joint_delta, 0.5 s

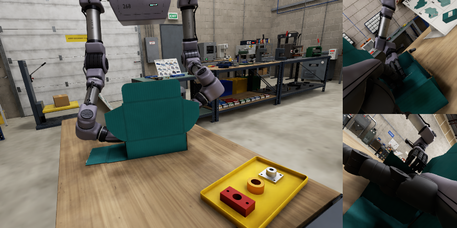R joints 9 2 49 71 -77 -124, 330 -78 -3, 6 47 -88, -4 88 47, 59, tips 123 11 37, 24 85 126, 5 85 124, -14 85 122, -36 86 110. L joints -12 3 94 58 -79 -94, 300 118 74, 7 -29 -95, -9 95 -30, 51, tips 15 -16 124, 24 -80 126, 5 -84 127, -14 -78 122, -35 -78 109. Torso joints 672. Base. Camera 1075 20 378, -95 8 -30, 11 99 -7

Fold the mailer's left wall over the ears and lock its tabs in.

R499498487498510489485t501501501i500496500m500496500r500501500l500500500 L478466503413579427495t500500500i500505499m500505499r499499500l500500500 T499
